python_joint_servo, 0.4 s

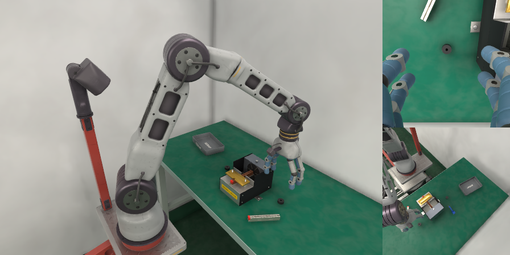R joints 22 18 106 -1 56 -112, 776 -195 143, -1 -1 -100, 0 100 -1, 89, tips 18 -53 151, 18 52 152, -18 52 151, -18 -52 152. Torso joints 305. Base. Camera 119 -625 715, 48 74 -46, 83 -56 -3
arm.servo_j([0.391, 0.321, 1.854, -0.019, 0.971, -1.955])
arm.gripper.move(0.089)
arm.move_thumb(0.018, -0.053, 0.151)
arm.move_index(0.018, 0.052, 0.152)
arm.move_middle(-0.018, 0.052, 0.151)
arm.move_ring(-0.018, -0.052, 0.152)
torso.move(0.305)
base.move(0.000, 0.000, 0.000)

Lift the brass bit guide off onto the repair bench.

arm.gripper.move(0.126)
arm.move_thumb(0.018, -0.074, 0.146)
arm.move_index(0.018, 0.074, 0.147)
arm.move_middle(-0.018, 0.074, 0.147)
arm.move_ring(-0.018, -0.074, 0.147)
